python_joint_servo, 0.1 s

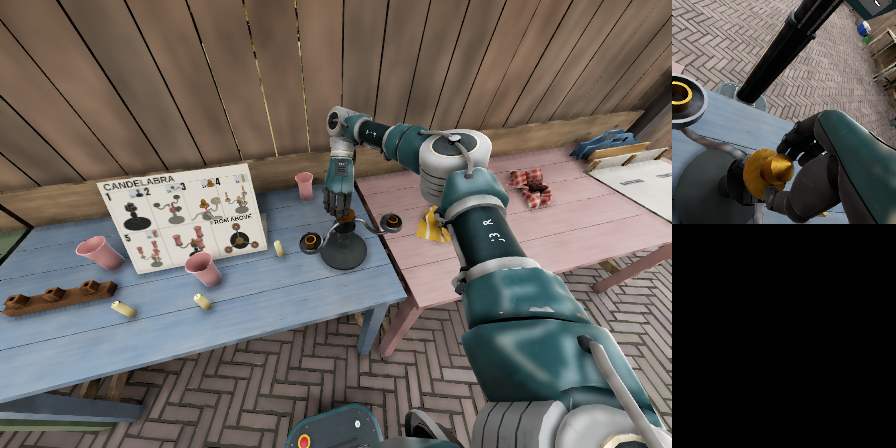R joints 94 22 -108 44 -52 108 41, 591 -163 212, 2 2 -100, -95 33 -1, 39, tips 15 20 124, 21 74 126, 4 74 125, -13 75 122, -28 77 110. Torso joints 760. Base. Camera 133 -23 660, 65 -17 -74, -25 -97 0
arm.servo_j([1.636, 0.390, -1.876, 0.774, -0.906, 1.891, 0.719])
arm.gripper.move(0.039)
arm.move_thumb(0.015, 0.020, 0.124)
arm.move_index(0.021, 0.074, 0.126)
arm.move_middle(0.004, 0.074, 0.125)
arm.move_ring(-0.013, 0.075, 0.122)
arm.move_little(-0.028, 0.077, 0.110)
torso.move(0.760)
base.move(0.000, 0.000, 0.000)

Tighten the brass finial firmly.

arm.servo_j([1.660, 0.302, -1.935, 0.792, -1.108, 1.998, 0.269])
arm.move_ring(-0.013, 0.074, 0.122)
